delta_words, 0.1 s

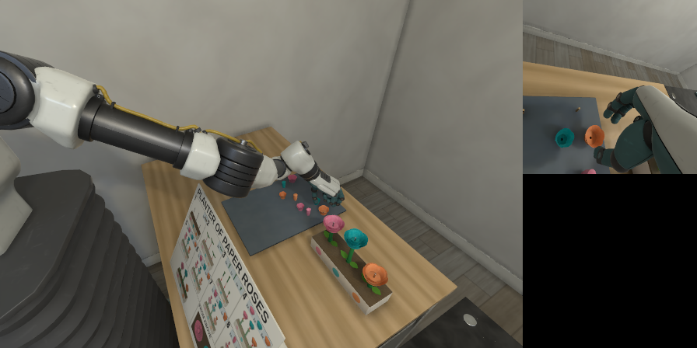R 191 628 604, 0 100 0, 99 0 -17, 43, tips 15 18 124, 23 76 125, 6 75 126, -10 40 66, -21 39 59. Base. Camera 697, -3 63 77, 100 5 0

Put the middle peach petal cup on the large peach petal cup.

R left 1 up 1 away 1 open 1t500500500i500500500m500500500r500500499l500500500 B500500500
